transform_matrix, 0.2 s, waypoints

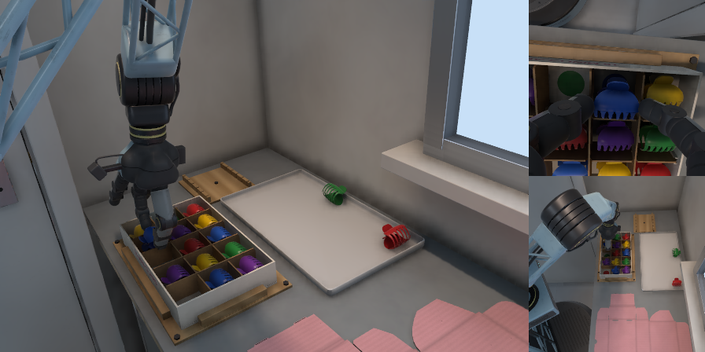R 563 155 72, -9 11 -99, 47 88 6, 43, tips 0 -35 176, 30 120 161, 0 32 178, -30 118 163. Base. Camera 47 -392 527, 77 45 -46, 47 -88 -8
matrix: -0.879 0.468 -0.091 0.563 0.457 0.882 0.114 0.155 0.134 0.058 -0.989 0.072; gripper: 0.043; thumb: 0.000 -0.035 0.176; index: 0.030 0.120 0.161; middle: 0.000 0.032 0.178; ring: -0.030 0.118 0.163
base: 0.000 0.000 0.000

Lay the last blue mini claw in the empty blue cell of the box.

matrix: -0.880 0.467 -0.091 0.563 0.457 0.882 0.113 0.155 0.133 0.058 -0.989 0.072; gripper: 0.044; thumb: 0.000 -0.036 0.176; index: 0.030 0.120 0.160; middle: 0.000 0.033 0.178; ring: -0.030 0.118 0.162
